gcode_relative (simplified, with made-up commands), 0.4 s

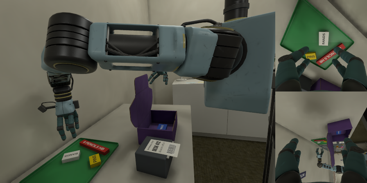R 533 -289 237, 0 71 -70, -100 0 0, 112, tips 19 -66 131, 19 66 131, -19 66 131, -19 -66 131. L 557 353 133, -1 -1 -100, 82 -57 0, 61, tips 19 39 131, 19 -38 131, -19 -39 131, -19 39 131. Base. Camera -1 562 382, 64 -74 -20, -77 -64 -9

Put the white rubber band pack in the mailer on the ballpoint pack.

T2 G91 G1 X10.5 Y3.7 Z-11.0 A0.0 B0.4 C-0.3 S61.8
